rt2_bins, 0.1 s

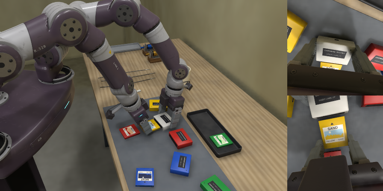R 402 163 28, 28 23 -93, 63 -78 0, 56. L 486 231 19, -12 -9 -99, 63 -78 0, 78. Base. Camera 533 -514 651, -16 80 -57, 98 19 0

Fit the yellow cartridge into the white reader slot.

0 130 130 129 128 128 128 130 128 128 128 128 128 128 72 128 128 128
